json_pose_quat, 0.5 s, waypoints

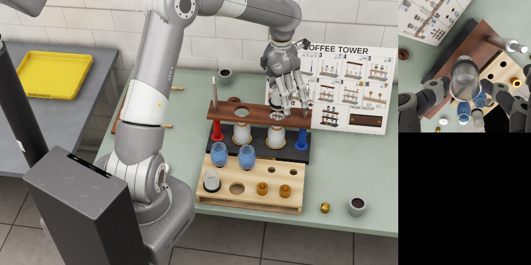R 663 -55 274, 0 0 -100, -50 -87 0, 43, tips 0 -33 176, 30 99 175, 0 33 178, -30 94 176. Base. Camera -469 -606 1451, 53 42 -74, 55 -83 -7
{"arm": {"position": [0.663, -0.055, 0.274], "rotation": [0.001, 0.966, -0.259, 0.000], "gripper": 0.043, "thumb": [0.000, -0.033, 0.176], "index": [0.030, 0.099, 0.175], "middle": [0.000, 0.033, 0.178], "ring": [-0.030, 0.094, 0.176]}, "base": [0.000, 0.000, 0.000]}

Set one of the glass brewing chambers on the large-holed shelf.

{"arm": {"position": [0.662, -0.055, 0.247], "rotation": [-0.001, 0.967, -0.254, 0.001], "gripper": 0.028, "thumb": [0.000, -0.024, 0.173], "index": [0.030, 0.100, 0.175], "middle": [0.000, 0.018, 0.174], "ring": [-0.030, 0.095, 0.176]}}
